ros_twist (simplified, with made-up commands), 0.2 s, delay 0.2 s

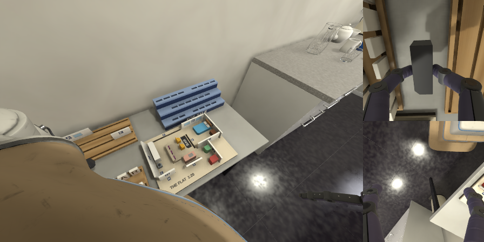R 280 -302 280, 0 0 -100, 0 100 0, 126, tips 0 -74 146, 0 74 147. L 35 512 115, 0 0 -100, 53 85 0, 23, tips 0 19 145, 0 -21 146. Base. Head 29 52. Camera 80 37 663, 54 30 -78, 48 -88 0

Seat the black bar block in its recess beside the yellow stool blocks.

right_twist: {linear: {x: 0.004, y: 0.003, z: -0.001}, angular: {x: 0.00, y: 0.00, z: 0.00}}
right_gripper: {position: 0.126}
right_thumb: {thumb_x: 0.000, thumb_y: 0.000, thumb_z: 0.000}
right_index: {index_x: 0.000, index_y: 0.000, index_z: 0.000}
left_twist: {linear: {x: 0.227, y: -0.132, z: 0.002}, angular: {x: 0.00, y: 0.00, z: -0.85}}
left_gripper: {position: 0.009}
left_thumb: {thumb_x: 0.000, thumb_y: 0.000, thumb_z: 0.000}
left_index: {index_x: 0.000, index_y: 0.000, index_z: 0.000}
cmd_vel: {linear: {x: 0.000, y: 0.000}, angular: {z: 0.00}}
head: {pan: 0.00, tilt: 0.00}
